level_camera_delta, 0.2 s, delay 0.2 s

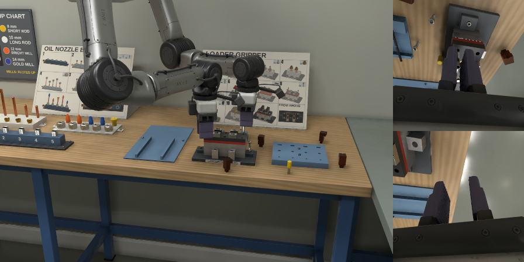R 23 448 1171, 0 100 -1, 15 -1 -99, 30. L 157 455 1275, 0 100 0, -19 0 -98, 9. Base. Camera 573, 0 36 93, 100 0 0

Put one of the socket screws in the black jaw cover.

R500500500 L499507501500500500492 B500500500
